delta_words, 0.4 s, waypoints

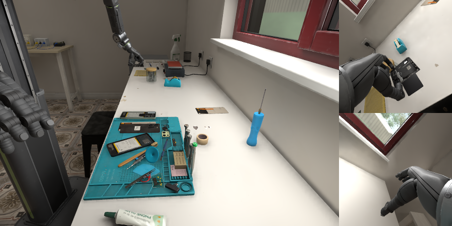R -173 131 190, 51 84 -19, 79 -55 -29, 81, tips 13 -10 103, 18 89 104, 3 90 105, -11 90 102, -24 88 86. L -221 299 1305, -2 100 1, -100 -2 -9, 27, tips 13 -13 91, 14 -68 92, 5 -38 53, -9 -36 47, -18 -35 42. Base. Camera 1180, 1 45 89, 100 -2 0

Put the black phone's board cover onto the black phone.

R right 0 tipaway 0 L right 45 down 11 near 141 tipaway 7 ccw 6 tipright 14 close 15t500492498i501511497m500500500r500501501l500500500 B500500500
